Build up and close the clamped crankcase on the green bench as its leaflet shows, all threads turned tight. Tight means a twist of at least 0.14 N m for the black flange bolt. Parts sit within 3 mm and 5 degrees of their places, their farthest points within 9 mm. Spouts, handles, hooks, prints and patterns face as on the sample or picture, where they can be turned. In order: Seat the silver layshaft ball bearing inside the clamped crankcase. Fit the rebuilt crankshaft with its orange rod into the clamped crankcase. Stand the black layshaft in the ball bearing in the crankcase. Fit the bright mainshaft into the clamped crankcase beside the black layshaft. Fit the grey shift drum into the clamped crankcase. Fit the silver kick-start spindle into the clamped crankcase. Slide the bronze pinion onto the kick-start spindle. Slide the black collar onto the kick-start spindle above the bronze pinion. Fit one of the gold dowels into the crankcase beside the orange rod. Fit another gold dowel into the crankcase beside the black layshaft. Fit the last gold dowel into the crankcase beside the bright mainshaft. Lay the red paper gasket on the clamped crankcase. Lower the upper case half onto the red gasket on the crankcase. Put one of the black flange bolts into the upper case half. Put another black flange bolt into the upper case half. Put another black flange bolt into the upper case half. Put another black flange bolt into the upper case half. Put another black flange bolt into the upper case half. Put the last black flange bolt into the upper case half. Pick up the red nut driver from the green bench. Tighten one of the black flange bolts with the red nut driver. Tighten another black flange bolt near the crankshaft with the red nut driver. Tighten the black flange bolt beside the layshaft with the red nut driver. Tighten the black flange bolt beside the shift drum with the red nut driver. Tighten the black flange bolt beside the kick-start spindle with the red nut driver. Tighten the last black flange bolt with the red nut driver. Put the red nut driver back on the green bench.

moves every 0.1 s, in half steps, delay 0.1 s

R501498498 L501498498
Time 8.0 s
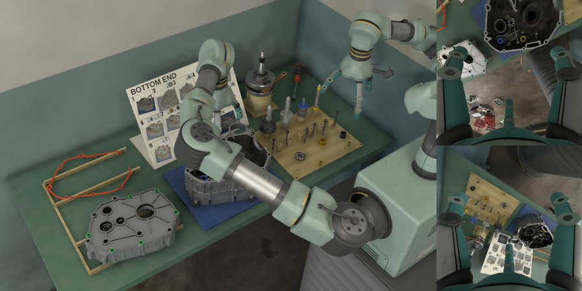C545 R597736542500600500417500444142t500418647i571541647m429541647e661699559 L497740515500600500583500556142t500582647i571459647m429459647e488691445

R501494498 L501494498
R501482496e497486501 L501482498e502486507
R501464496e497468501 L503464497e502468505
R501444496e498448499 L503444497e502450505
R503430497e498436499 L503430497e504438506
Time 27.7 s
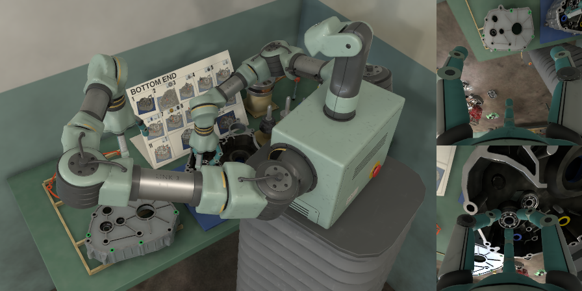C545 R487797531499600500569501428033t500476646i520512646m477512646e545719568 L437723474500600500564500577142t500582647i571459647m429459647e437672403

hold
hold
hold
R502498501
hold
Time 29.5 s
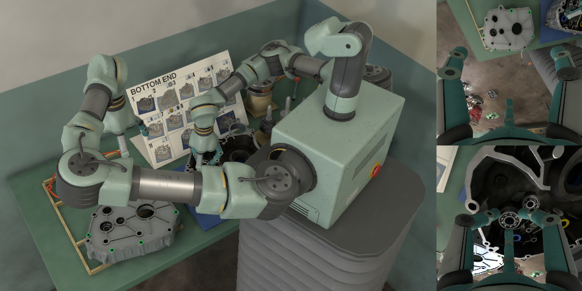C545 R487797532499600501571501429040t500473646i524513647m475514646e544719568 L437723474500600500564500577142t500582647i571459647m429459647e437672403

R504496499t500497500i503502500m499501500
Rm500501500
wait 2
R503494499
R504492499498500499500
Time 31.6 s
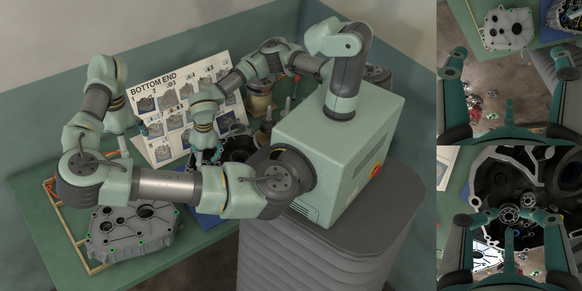C545 R487794531500600500571500429039t500472646i523513647m476514646e544716569 L437723474500600500564500577142t500582647i571459647m429459647e437672403

Rt500504500i495497500m504498500
Rt500504500i495497500m504498500
Rt500504500i495497500m504497500
Rt500504500i495497500m504497500
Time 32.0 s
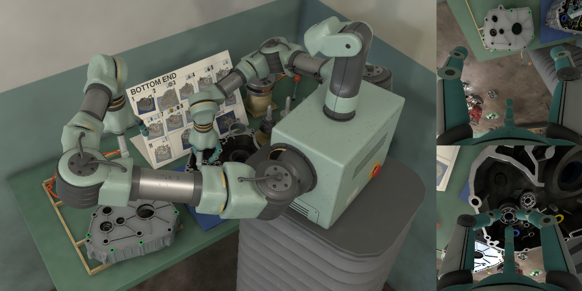C545 R487794531500600500571500429029t500477646i518510647m480512646e544716569 L437723474500600500564500577142t500582647i571459647m429459647e437672403

Rt500504500i495497500m504497500
Rt500504500i495497499m504498500
Rt500504500i495497499m504498500
Rt500504500i495497500m504498500
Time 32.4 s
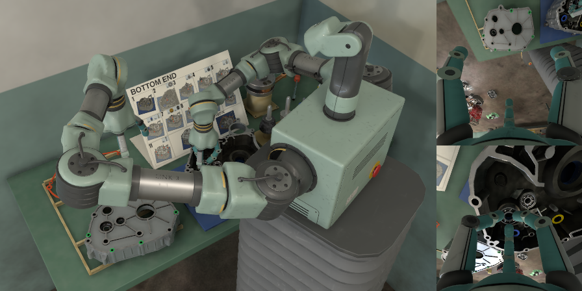C545 R487794531500600500571500429017t500482646i512507647m485509647e544716569 L437723474500600500564500577142t500582647i571459647m429459647e437672403

Rt500504500i496498500m504498500
Rt500504500i496498500m504497500
Rt500504500i495497500m504497500
Rt500504500m505497500
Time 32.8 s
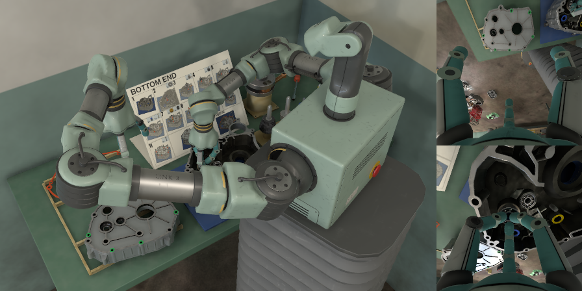C545 R487794531500600500571500429007t500487646i507504647m489506647e544716569 L437723474500600500564500577142t500582647i571459647m429459647e437672403

Rt500504500i497498500m505498500
Rt500505500m505497499
Rt500505500m505498499
R504504499i497499499m503499499
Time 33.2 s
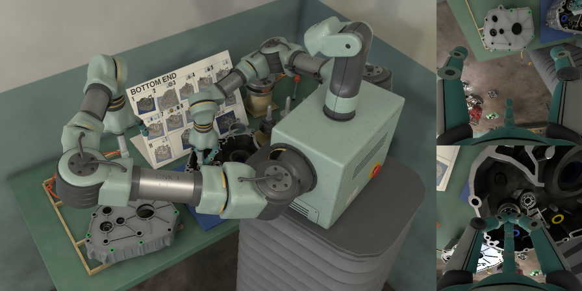C545 R487794531500600500571500429000t500491647i506503648m492504648e544716569 L437723474500600500564500577142t500582647i571459647m429459647e437672403

R504510499t500504497i493496496m507496496
R506518500t500505497
R506522500
R508528501t500508496i489493493m512493493
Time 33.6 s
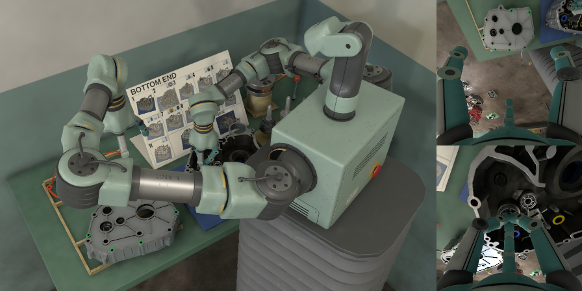C545 R487795531500600500571500429000t500492646i505503647m493503647e544717568 L437723474500600500564500577142t500582647i571459647m429459647e437672403

R511536500t500512494i484491489m516491490
R511540500
R513546498
R515550499
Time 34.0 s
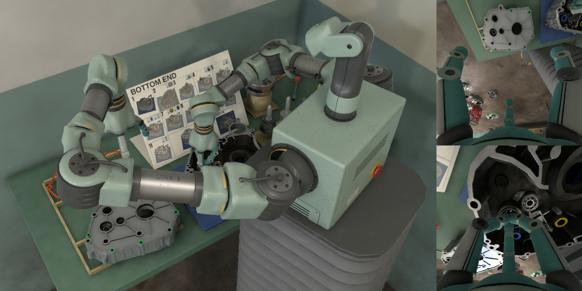C545 R487796532499600501571501429000t500494646i505503647m494503647e544718568 L437723473500600500564500577142t500582647i571459647m429459647e437672404

R515552499
R515552499i485491490
R516552497
hold
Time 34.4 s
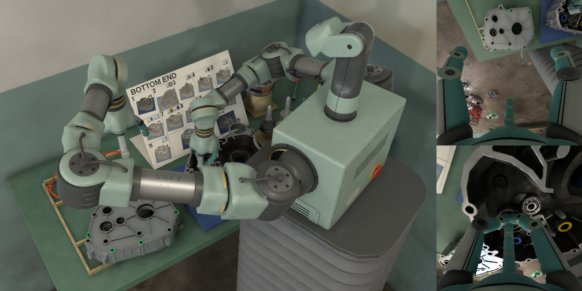C545 R487799532498600501571502429000t500494645i504503647m494503647e545720568 L437723473500600500564500577142t500582647i571459647m429459647e437672404

R518546498
hold
hold
hold
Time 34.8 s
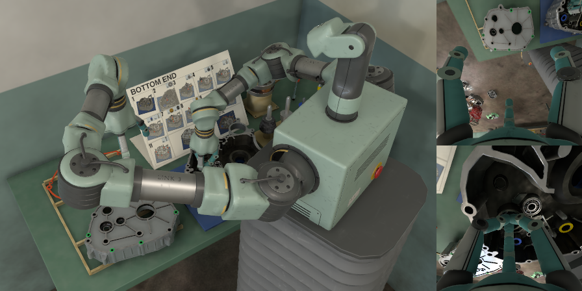C545 R487800532498600501571502429000t500494645i504503647m494503647e545721568 L437723473500600500564500577142t500582647i571459647m429459647e437672404

hold
R518532498
R518516498
R519490501
R521460508
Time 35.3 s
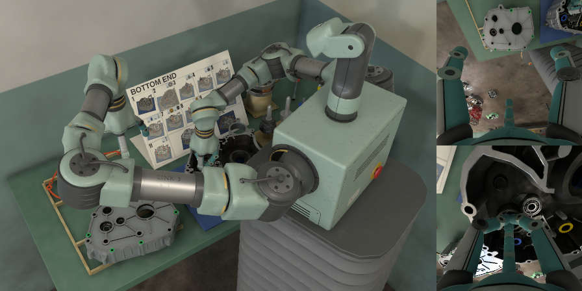C545 R487800532498600501571502430000t500494645i504503647m494503647e545720568 L437723473500600500564500577142t500582647i571459647m429459647e437672404

R531430532
R539406561t500511494i485491490
R551404587t500507496i489493493m512494493
R558414604t500501499i498498497m504499497
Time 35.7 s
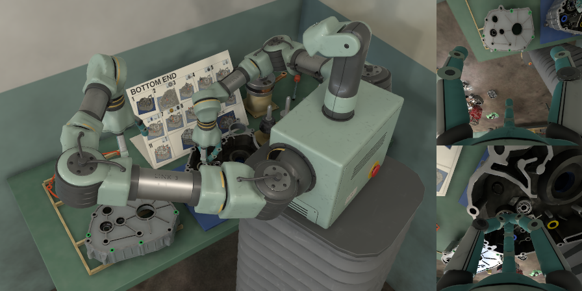C545 R491790537500600501571500429000t500493646i505503647m494503647e551712574 L437723474500600500564500577142t500582647i571459647m429459647e437672403

R560422616t500495500i505503499m496503499
R563428621t500497500i504502499m497502499
R564432623t500494500i506503500m495503500
R564434623500502500500
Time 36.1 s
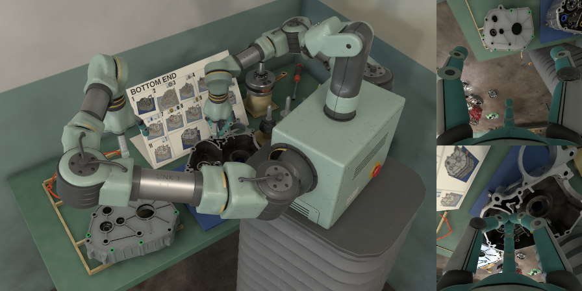C545 R499779553500600500571500429004t500490646i508505646m491505646e562705581 L437723474500600500564500577142t500582647i571459647m429459647e437672403

R564434621t500495500i504503500m496503500
R564434621t500496500i504502500m496502500
R564434623i503502500m497502500
R563436625t500496500i504502500m496502500
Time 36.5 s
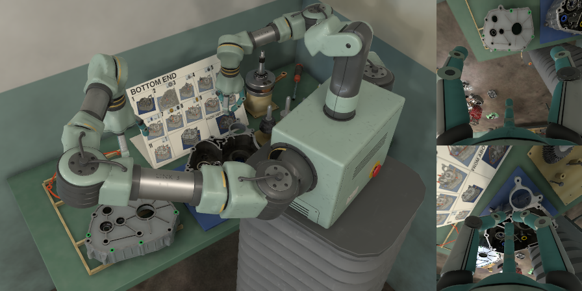C545 R508769572500600500570500429015t500484646i513508646m487508646e577697586 L437723474500600500564500577142t500582647i571459647m429459647e437672403

R563436625
R563436625t500497500i503502500m497502500
R563438625t500498500
R563442625t500497500i503502500m497502500
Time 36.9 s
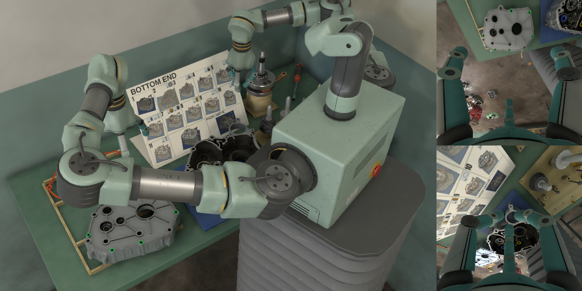C545 R519758594500600500570500429024t500480646i517510646m483510646e590689588 L437723474500600500564500577142t500582647i571459647m429459647e437672403

R564448628
R564452628t500497500i503502500m497502500
R565462632
R565474632501502498500t500497500i503501500m497502500
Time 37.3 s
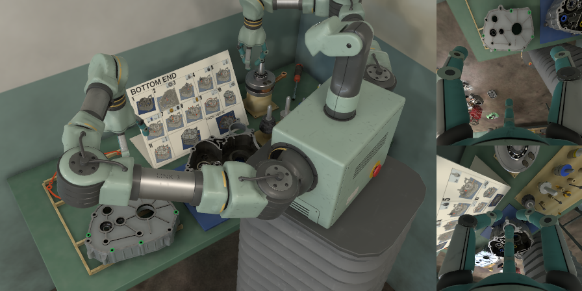C545 R527751612500600500570500429030t500477646i520512646m480511646e594686588 L437723474500600500564500577142t500582647i571459647m429459647e437672403

R561492626
R555508612
R542522579
R524528545
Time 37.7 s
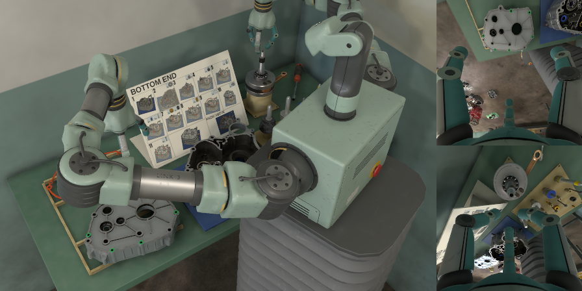C545 R537749632500600499569499428036t500474646i522513646m478513646e591685588 L437723474500600500564500577142t500582647i571459647m429459647e437672403

R513522517
R505514504502500501500
hold
hold
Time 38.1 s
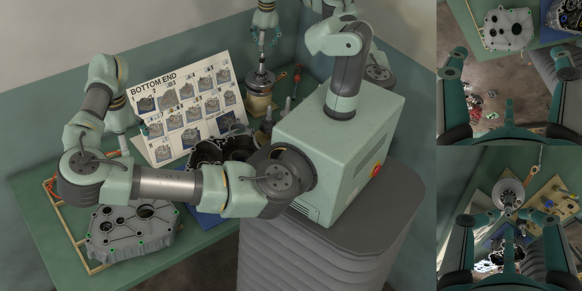C545 R540754639500600499569499428036t500474646i523513646m477513646e589688588 L437723474500600500564500577142t500582647i571459647m429459647e437672403

hold
hold
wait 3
R499498491
hold
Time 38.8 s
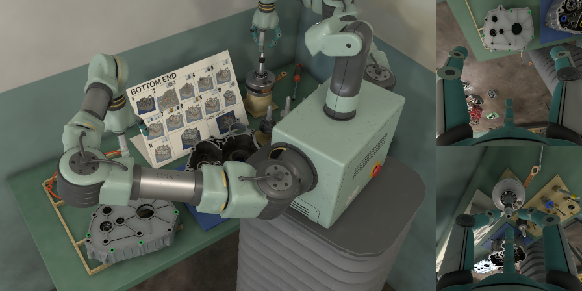C545 R539754639500600500569500428036t500474646i523513646m477513646e589688588 L437723474500600500564500577142t500582647i571459647m429459647e437672403

hold
hold
R501496496
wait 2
R501508496
R499520496
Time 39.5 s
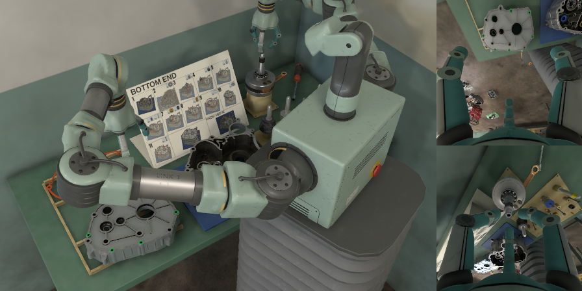C545 R539754638500600500569500428036t500474646i523513646m477513646e589688588 L437723474500600500564500577142t500582647i571459647m429459647e437672403

R499536496
R499544496
R501550496
R501552496
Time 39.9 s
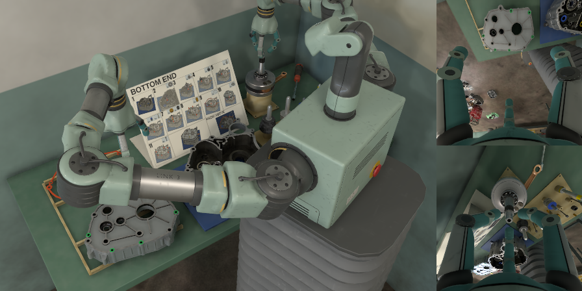C545 R539761638500600500569500428036t500474646i523513646m477513646e589692588 L437723474500600500564500577142t500582647i571459647m429459647e437672403

R501546496
R501536496t500503500i497499500m503498500
R501524496t500504500i496498500
R501512496t500504500m503498500
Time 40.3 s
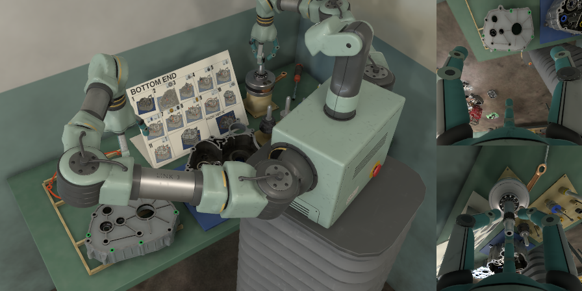C545 R539767638500600500569500428033t500476646i521512646m479512646e588695588 L437723474500600500564500577142t500582647i571459647m429459647e437672403

R501504496t500504500i496498500m504498500
Rt500504500i496498500
Rt500504500i496498500m504498500
R501498496t500504500i496498500m504498500
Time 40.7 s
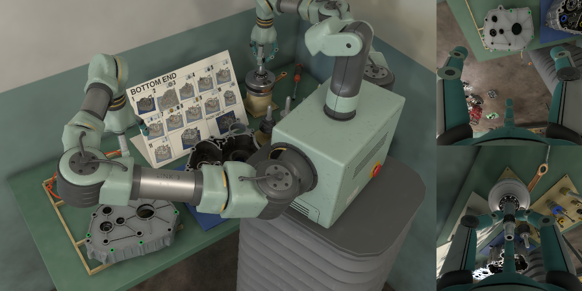C545 R539769638500600500569500428023t500481646i517510646m483510646e588696588 L437723474500600500564500577142t500582647i571459647m429459647e437672403

Rt500504500i496498500m504498500
Rt500499500i498499500m504498500
Ri501500500m504497500
Rt500516492i480488488m518489489
Rt500532480i463479468m534480469
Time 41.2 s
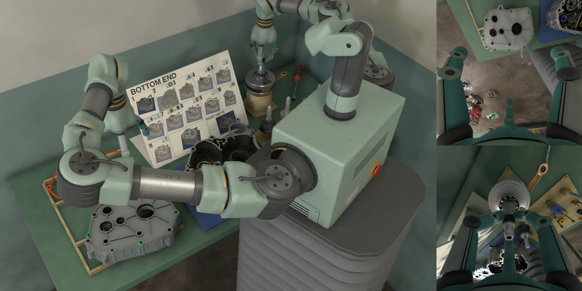C545 R539769638500600500569500428019t500482647i515509647m486508647e588696588 L437723474500600500564500577142t500582647i571459647m429459647e437672403

Rt500534477i460478463m537479463
Rt500529481i465480469m533481470
Ri465480469
hold
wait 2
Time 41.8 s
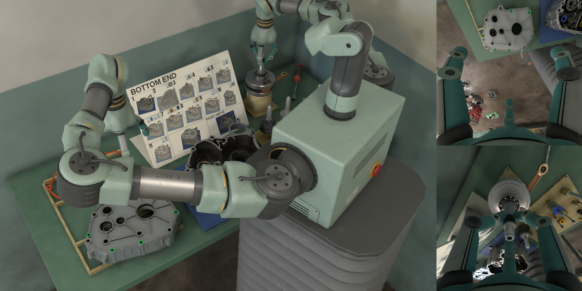C545 R539769638500600500569500428014t500485645i513508646m489508646e588696588 L437723474500600500564500577142t500582647i571459647m429459647e437672403

hold
R501494496
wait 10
Rt500528482i465481469m532481471
hold
hold
hold
hold
hold
R502490494
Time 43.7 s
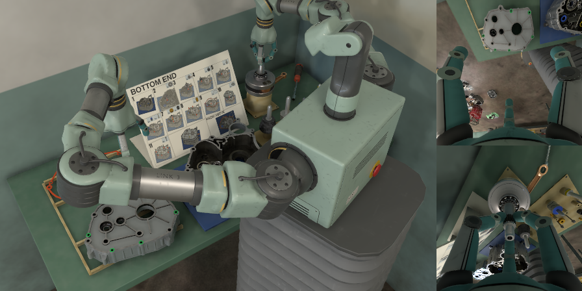C545 R539769638500600500569500428014t500485645i513508646m488508646e588696588 L437723474500600500564500577142t500582647i571459647m429459647e437672403

R504486495
R503484497
R501480496t500532478i461478463m536478465
R499476496t500535474i458477456m539477459
R500472494t500537470i456475450m541475452
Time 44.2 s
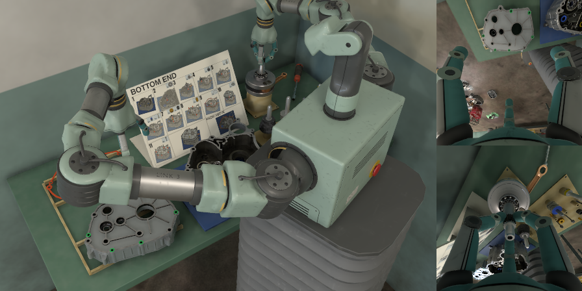C545 R539769638500600499569499428013t500485645i513508646m489507646e588696588 L437723474500600500564500577142t500582647i571459647m429459647e437672403

R500468494
R500464494t500537470
R498458493
R498454493
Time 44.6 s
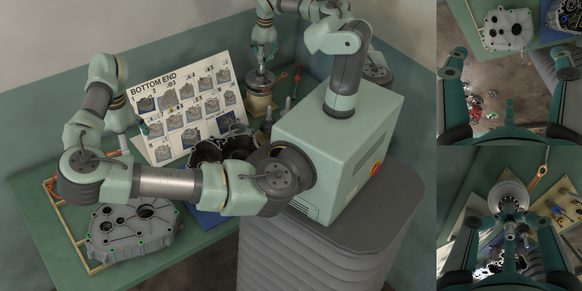C545 R539769638500600499569499428013t500486645i513508646m488507646e589695588 L437723475500600500564500577142t500582647i571459647m429459647e437672403

hold
R501464492
R501452492
hold
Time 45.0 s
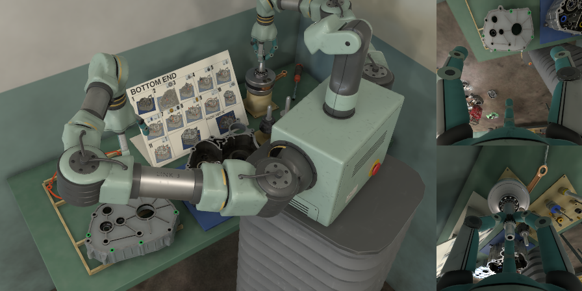C545 R539766638500600499569499428013t500486645i513508646m488507646e589694588 L437723474500600500564500577142t500582647i571459647m429459647e437672403

hold
hold
hold
hold
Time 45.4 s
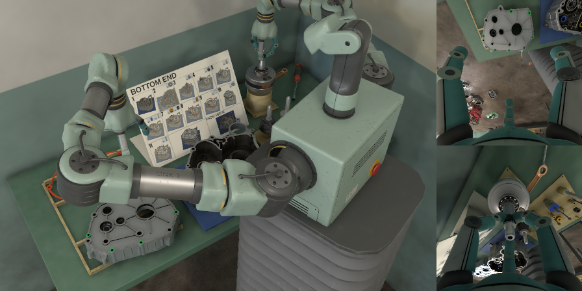C545 R539764638500600499569499428013t500486645i513508646m488507646e590693588 L437723475500600500564500577142t500582647i571459647m429459647e437672403

hold
hold
R499470491
hold
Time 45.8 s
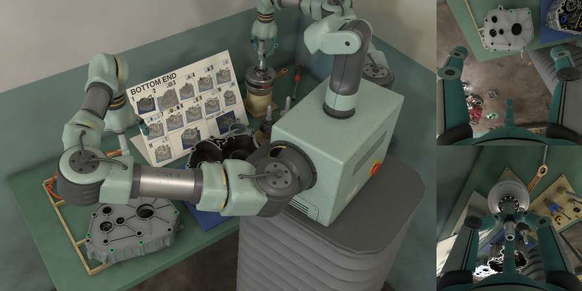C545 R539764638500600499569499428013t500486645i513508646m488507646e590693588 L437723475500600500564500577142t500582647i571459647m429459647e437672403

R500468489
hold
R499472491
hold
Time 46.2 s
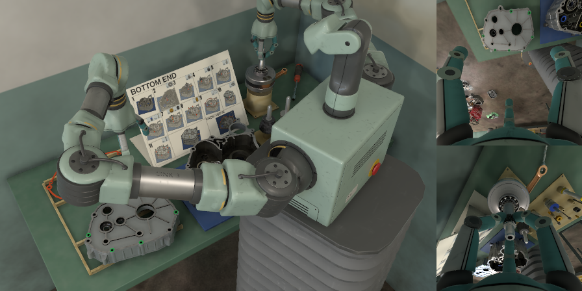C545 R539763638500600499569499428013t500486645i513508646m488507646e590692588 L437723475500600500564500577142t500582647i571459647m429459647e437672403

hold
hold
R501466492i457475452m541476453
R501458492t500536471i458475453m540476454
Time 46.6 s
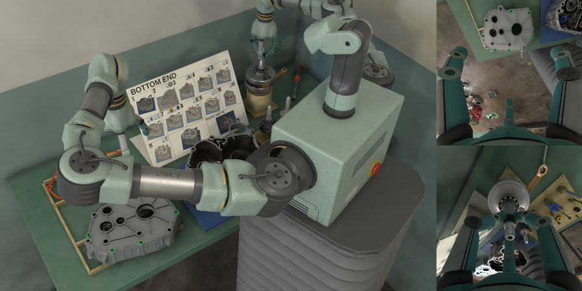C545 R539763638500600499569499428013t500486645i513508646m488507646e590692588 L437723475500600500564500577142t500582647i571459647m429459647e437672403

R503442492
R501430492t500536472i458475454m540476456
R501422492
R501418492
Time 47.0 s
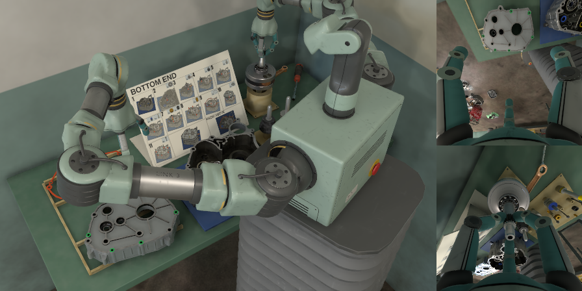C545 R539760638500600499569499428013t500486645i513508646m489507646e590690588 L437723475500600500564500577142t500582647i571459647m429459647e437672403

R501416492i458476455m539477456
R500416494
R500416494
R500416494
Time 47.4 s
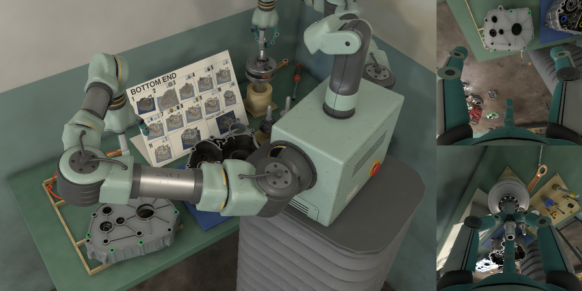C545 R539751638500600499569499428013t500486645i513508646m489507646e591686588 L437723474500600500564500577142t500582647i571459647m429459647e437672403

R499416491
R499416491
R499416485
R496416475
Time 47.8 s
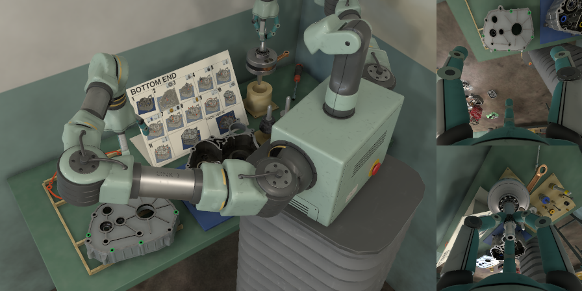C545 R539742638500600499569499428013t500486645i513508646m489508646e590681587 L437723475500600500564500577142t500582647i571459647m429459647e437672403

R492420450t500535473m539477457
R486426427
R483436407
R481446395
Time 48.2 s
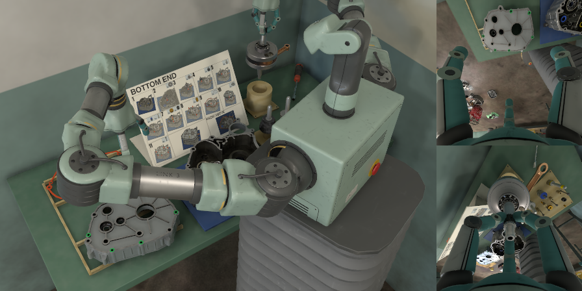C545 R538734634500600500569500428013t500486645i513508646m489507646e593676587 L437723475500600500564500577142t500582647i571459647m429459647e437672403

R478454390
R478460390
R478464390
R478470390500498500500
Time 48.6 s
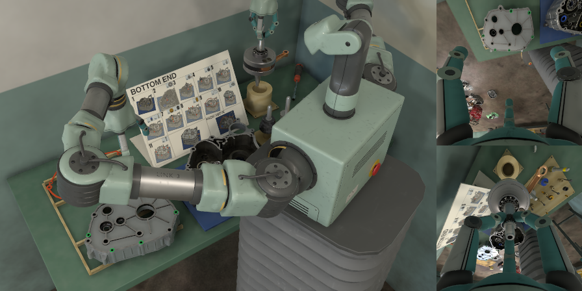C545 R534730616500600500569500428013t500486645i513508646m488507646e600674586 L437723474500600500564500577142t500582647i571459647m429459647e437672403

R478472390
R479474388
R479476388
R478478390
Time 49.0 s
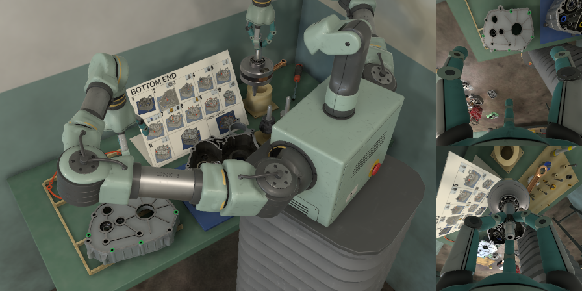C545 R531729602501600500570499429013t500486645i513508646m488507646e601674586 L437723475500600500564500577142t500582647i571459647m429459647e437672403

R478482390
R478484390
R476484389
R476484391
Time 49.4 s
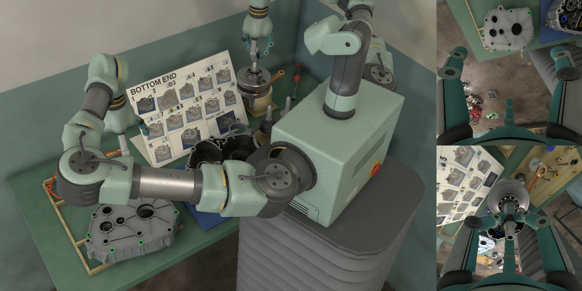C545 R528730585501600500570499429013t500486645i513508646m488507646e599675586 L437723474500600500564500577142t500582647i571459647m429459647e437672403

R478486392
R478488392
R478490392e443502498
R478490392e436500496
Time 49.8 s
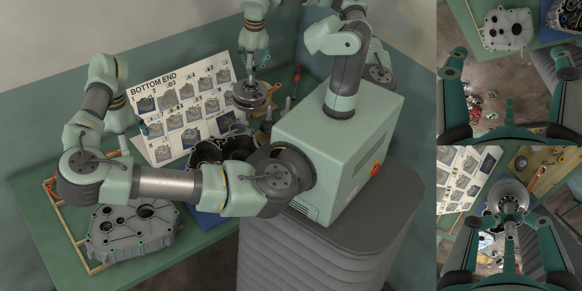C545 R524731569501600500570500429013t500486645i513508646m488507646e592675586 L437723474500600500564500577142t500582647i571459647m429459647e437672403

R478494392499498502500e430504494
R477498394e426508492
R477508398e423510489
R480518408e426516488
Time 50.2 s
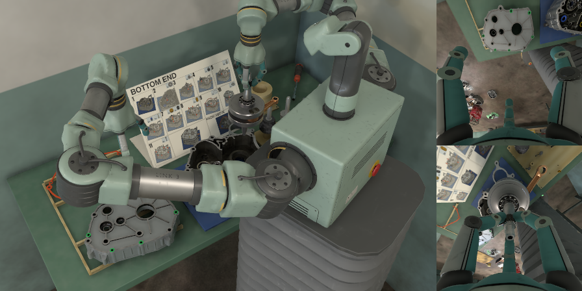C545 R520733553500600500570500429013t500486645i513508646m488507646e583677586 L437723474500600500564500577142t500582647i571459647m429459647e437672403

R487532431e443526492
R494544457e462534495
R499552480e481538499
R503556492e491536501
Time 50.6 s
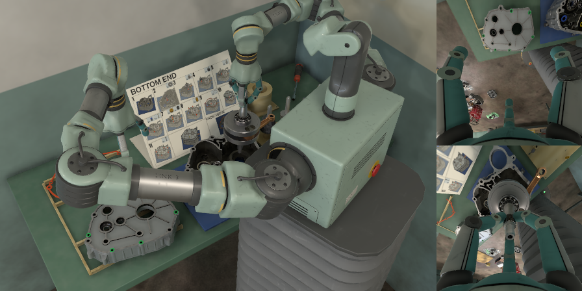C545 R517740541500600500571500429013t500486645i513508646m488507646e573682585 L437723474500600500564500577142t500582647i571459647m429459647e437672403

R505554498e494534500
R505548498e497532501
R503534497e494526498
R502518494e496520501
